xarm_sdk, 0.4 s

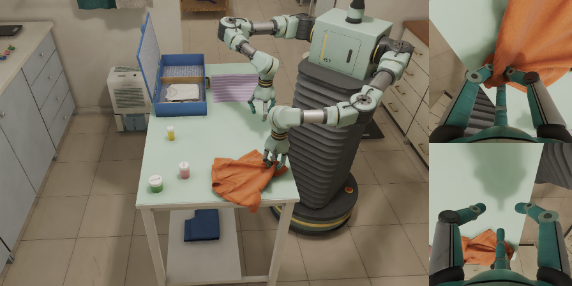R 437 -149 946, 0 0 -100, -26 97 0, 59, tips 0 -38 147, 33 19 147, -33 19 147. L 612 41 884, 0 0 -100, 81 -59 1, 4, tips 0 12 148, 12 0 148, -6 -2 147. Base. Camera 1491 516 1855, -56 -50 -66, -67 75 -1
right.set_servo_cartesian([436.8, -149.4, 946.4, 179.7, 0.0, -165.1])
right.set_gripper_position(356)
right.move_thumb(0.0, -37.8, 146.6)
right.move_index(32.6, 18.6, 147.0)
right.move_middle(-32.8, 19.0, 146.5)
left.set_servo_cartesian([612.0, 41.1, 884.1, 179.6, 0.0, 53.6])
left.set_gripper_position(25)
left.move_thumb(0.0, 12.0, 148.0)
left.move_index(11.6, -0.1, 148.2)
left.move_middle(-6.3, -1.9, 146.7)
base.move(0.0, 0.0, 0.0)

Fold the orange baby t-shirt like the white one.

right.set_servo_cartesian([435.3, -149.0, 947.3, 179.8, 0.1, -165.1])
right.move_thumb(0.0, -37.7, 146.5)
right.move_index(32.8, 18.6, 146.9)
right.move_middle(-33.0, 19.4, 147.1)
left.set_servo_cartesian([607.3, 44.4, 895.5, 180.0, 0.0, 54.2])
left.set_gripper_position(269)
left.move_thumb(0.0, -22.4, 123.6)
left.move_index(-30.2, 17.0, 109.3)
left.move_middle(29.1, 16.8, 110.9)
base.move(0.0, 0.1, 0.0)
